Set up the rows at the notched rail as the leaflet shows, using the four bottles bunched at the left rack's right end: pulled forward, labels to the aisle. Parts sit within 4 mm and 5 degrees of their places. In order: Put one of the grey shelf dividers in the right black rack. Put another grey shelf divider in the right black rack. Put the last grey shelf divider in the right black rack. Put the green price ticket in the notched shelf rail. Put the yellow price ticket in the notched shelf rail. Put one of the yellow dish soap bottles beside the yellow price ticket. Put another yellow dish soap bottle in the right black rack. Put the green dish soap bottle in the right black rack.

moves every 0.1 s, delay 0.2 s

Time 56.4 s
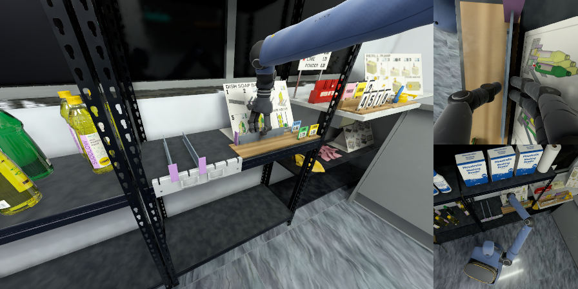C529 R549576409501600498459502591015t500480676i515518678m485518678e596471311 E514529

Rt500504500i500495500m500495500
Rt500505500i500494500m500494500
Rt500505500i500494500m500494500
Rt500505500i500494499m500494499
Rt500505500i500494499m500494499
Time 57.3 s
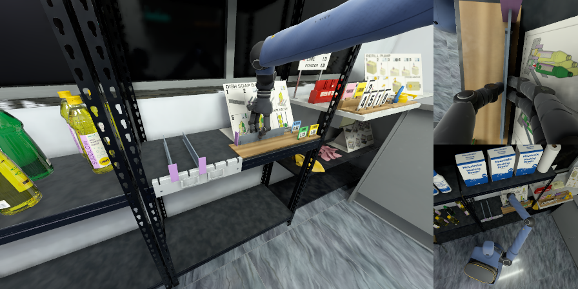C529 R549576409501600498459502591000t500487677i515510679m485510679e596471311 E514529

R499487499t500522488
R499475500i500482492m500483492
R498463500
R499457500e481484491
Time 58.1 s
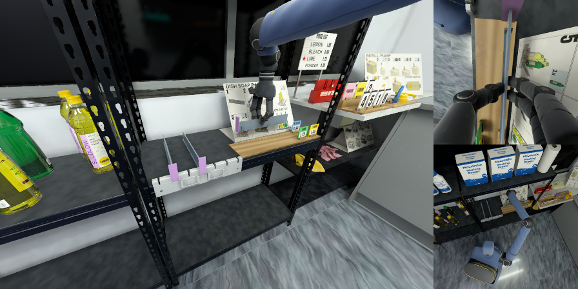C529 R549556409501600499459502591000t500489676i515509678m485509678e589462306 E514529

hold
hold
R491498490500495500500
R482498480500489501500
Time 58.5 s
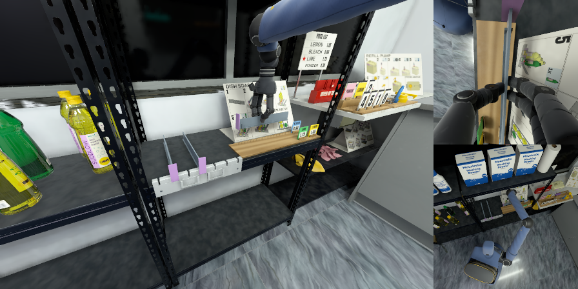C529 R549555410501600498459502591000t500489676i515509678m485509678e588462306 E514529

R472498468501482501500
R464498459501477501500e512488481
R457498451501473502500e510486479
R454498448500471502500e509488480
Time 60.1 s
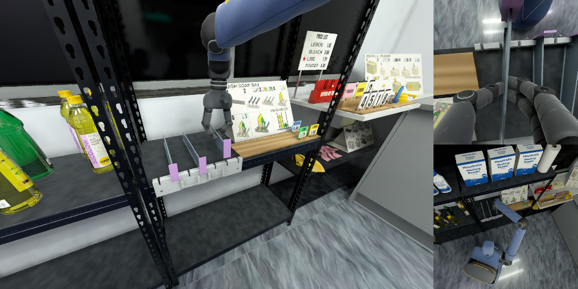C529 R495565384496600496406494466000t500489676i515509678m485509678e571453301 E514529

R498511503
hold
hold
R499498499501500500500
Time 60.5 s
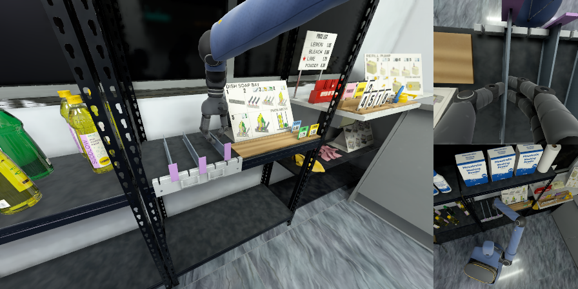C529 R494571387496600496408494461000t500489676i515509678m485509678e569456305 E514529

hold
R500500499
R500504499501500502500
R501508499502499503500
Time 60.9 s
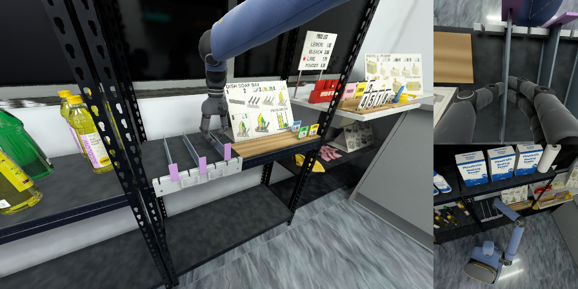C529 R494571387496600497408495461000t500489676i515509678m485509678e570456305 E514529

R501510499
R499511499
R498511500
R499510499
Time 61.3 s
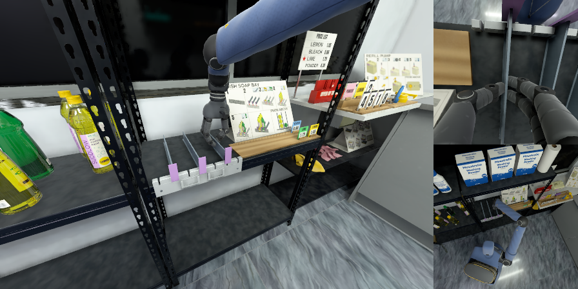C529 R494575387493600498409493460000t500489676i515509678m485509678e574458306 E514529

hold
hold
hold
hold
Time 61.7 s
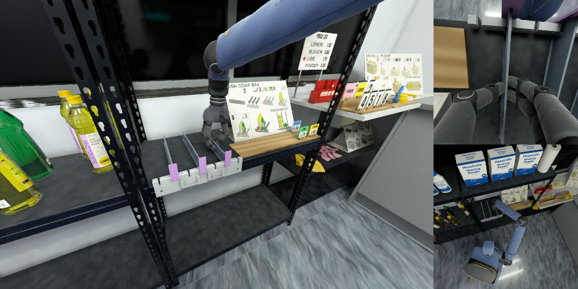C529 R494578387493600498409493460000t500489675i515509678m485509678e575460308 E514529

R499500500t500511495i500491496m500491496
Rt500499500i500499500m500499500
Rt500498500i500501500m500501500
Rt500498500i500503500m500503500
Rt500497500i500504500m500504500
Rt500495500i500507500m500507500
Rt500495500
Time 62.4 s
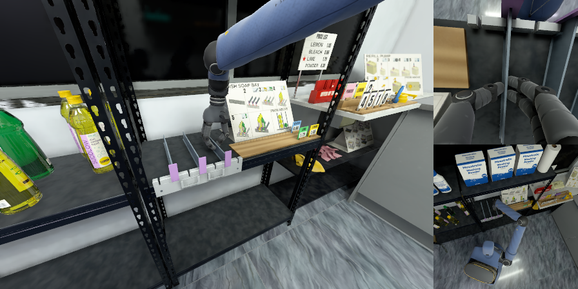C529 R494578387493600498409493460003t500486676i515511678m485512678e575460308 E514529

hold
Rt500499501
Ri500501500
R499493499e498497498
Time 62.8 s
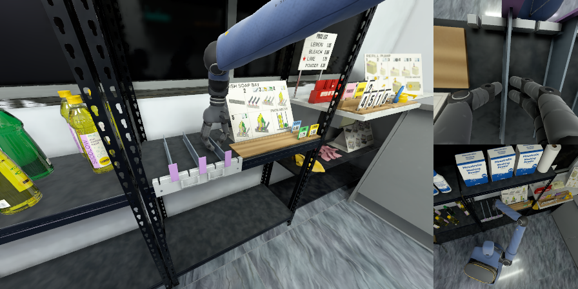C529 R494578387493600498409493460014t500481676i515517678m485518678e575460308 E514529

R499483499e496493493
R499469499e495488488
R500459499e492485485
R502455501500501500500e492484483
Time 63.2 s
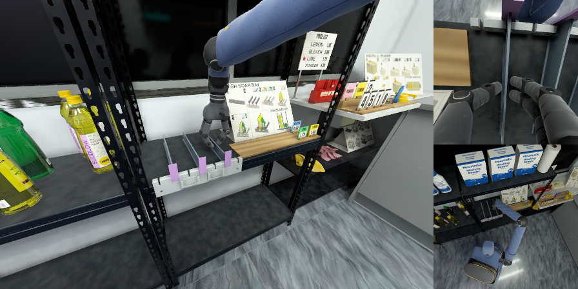C529 R494572387493600498409493460015t500481677i515518678m485518678e574456304 E514529

R506458502500503499500
R517467504499507499500
R529479507499512499500
R543489511499518499500
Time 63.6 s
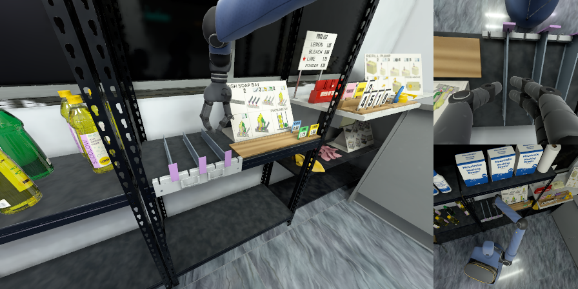C529 R498555388493600499407493465015t500481677i515518678m485518678e572450297 E514529

R555496513499522498500e525503498
R562499514499524498500e527504498
R564499515500526498500e527506498
R563499515500526498500e525508499
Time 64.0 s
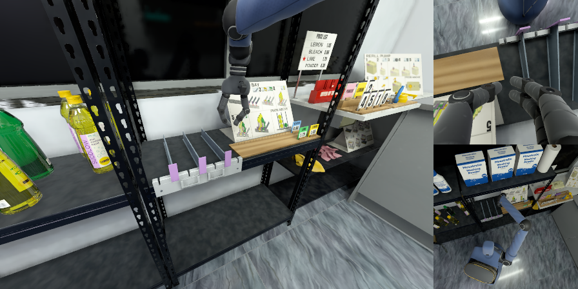C529 R520553393494600499400494494015t500481677i515518678m485518678e583451295 E514529

R564498515499526498500e522508501
R564498515499526498500e520508502
R564499515499526497500
R564500515500526497500
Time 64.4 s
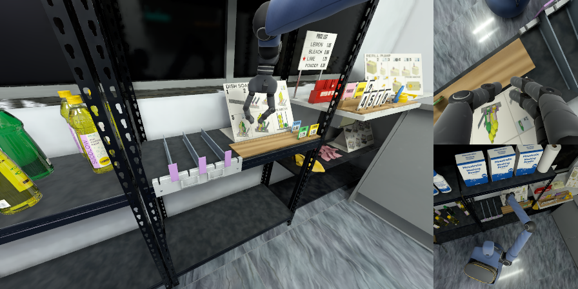C529 R547552400495600500405495532015t500481677i515518678m485518678e594454294 E514529

R564499516500526497500
R564498515500526498500e511511508
R563498515499526498500e507511510
R562498515499526497500e506514512
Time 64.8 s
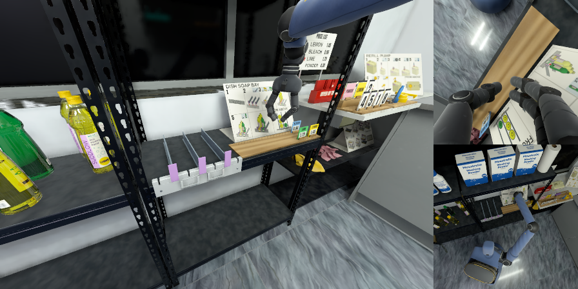C529 R571552406497600500421498562015t500481677i515518678m485518678e600457295 E514529

R559499515500524497500e504515515
R550503512500521497500e504515514
R538508509500516498500
R524513505500510498500
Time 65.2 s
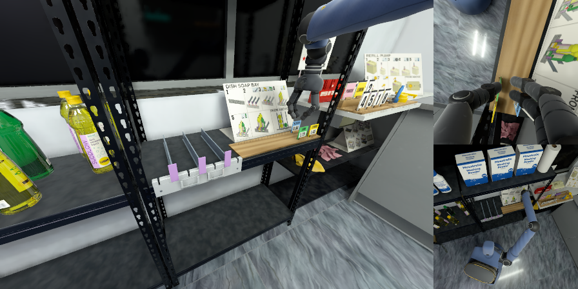C529 R600553412499600499452500587015t500481677i515518678m485518678e605463299 E514529

R511518502500505498500
R502514500
R500506500
hold
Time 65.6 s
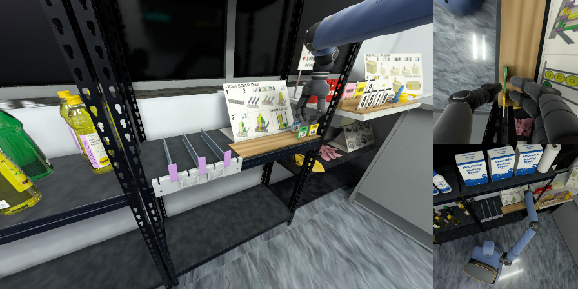C529 R607560414501600499460501592015t500481677i515518678m485518678e608468302 E514529

hold
R498499499
R497503498
R496510496501500501500
R496516496
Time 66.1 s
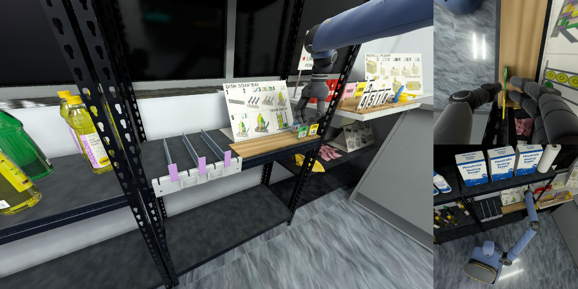C529 R607560414501600499460501592015t500481677i515518678m485518678e609468302 E514529

R497518498
R497513500
R499505499
hold
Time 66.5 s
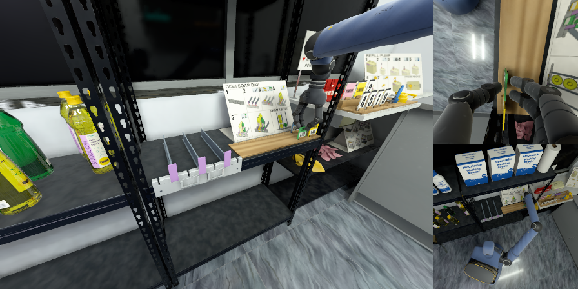C529 R605568413500600500460500592015t500481677i515518678m485518678e614471301 E514529

R499498499
hold
Rt500506500i500495500m500495500
hold
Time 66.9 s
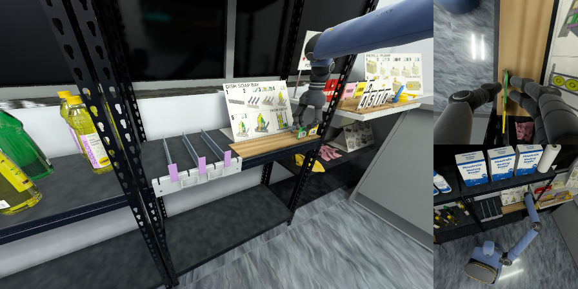C529 R606568413500600500460500592015t500481677i515518678m485518678e615472301 E514529

Rt500506500i500495500m500495500
Rt500506500i500495500m500495500
Rt500505500i500495500m500495500
Rt500501500i500495500m500495500
